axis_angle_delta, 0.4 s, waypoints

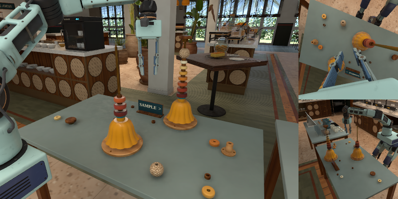R 551 -134 350, -12 -8 -99, -58 81 0, 40. Base. Camera -106 -493 524, 81 44 -38, 48 -88 0

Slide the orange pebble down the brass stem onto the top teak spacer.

position: 2.9 -5.9 -3.1; rotation: -0.11 0.08 0.99 29.8
base: 0.0 0.0 0.0
